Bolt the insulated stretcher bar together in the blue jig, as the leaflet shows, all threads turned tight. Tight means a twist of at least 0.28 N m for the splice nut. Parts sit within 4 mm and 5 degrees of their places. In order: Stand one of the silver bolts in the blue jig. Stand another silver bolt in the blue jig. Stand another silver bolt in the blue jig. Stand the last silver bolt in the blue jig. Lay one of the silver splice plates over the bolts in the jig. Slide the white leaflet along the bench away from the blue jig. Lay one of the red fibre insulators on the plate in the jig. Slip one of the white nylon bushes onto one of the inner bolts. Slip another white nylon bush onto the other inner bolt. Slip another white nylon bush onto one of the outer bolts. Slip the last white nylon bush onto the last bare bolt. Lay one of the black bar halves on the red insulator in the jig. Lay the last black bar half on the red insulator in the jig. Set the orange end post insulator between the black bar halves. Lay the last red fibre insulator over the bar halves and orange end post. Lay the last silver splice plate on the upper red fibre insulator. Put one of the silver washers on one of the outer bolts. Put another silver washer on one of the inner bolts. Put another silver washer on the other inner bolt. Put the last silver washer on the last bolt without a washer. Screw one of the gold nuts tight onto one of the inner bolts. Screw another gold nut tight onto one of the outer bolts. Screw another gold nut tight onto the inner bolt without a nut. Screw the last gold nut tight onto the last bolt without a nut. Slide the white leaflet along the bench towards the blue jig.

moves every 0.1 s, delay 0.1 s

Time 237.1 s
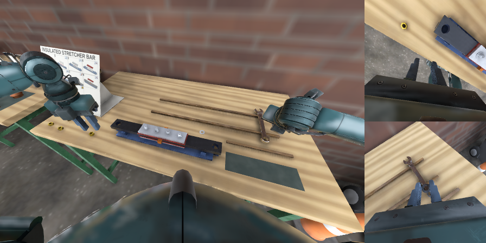C546 R585586333542571557580501440021e628551266 L417585323501600501600499507031e372535264 E500546

R444502509501485500500
R444502507500484500500
R444502504500484500500
R443501502500485501500e474499534
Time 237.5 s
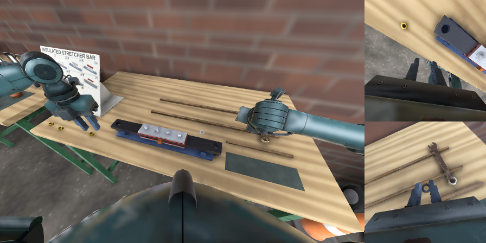C546 R561586336528571565592501460021e618556281 L417585322501600500600499507031e372535263 E500546

R444501500500485500500e473486535
R444501498500485500500e472481534
R444502496500485501500e468483531
R444502494500485500500e466487529
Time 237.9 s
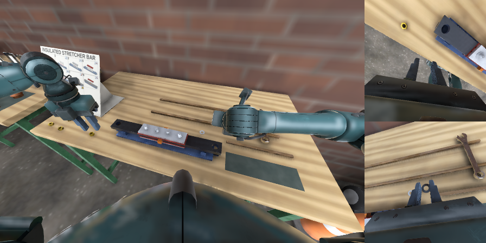C546 R536587335512570570598501481021e604550296 L417585322501600500600499507031e372535263 E500546

R446502492500485500500e463495524
R445501490500485500500e461492523
R445501489500486500500e459487522
R445501489500486501500
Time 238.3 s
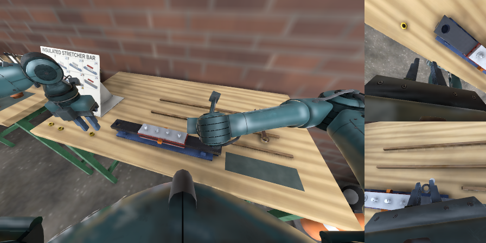C546 R512587330497570571600501503021e587545307 L417585322501600500600499507031e372535263 E500546

R446501489499486501500
R447501488499486500500
R458501491500488500500
R470501494501491500500
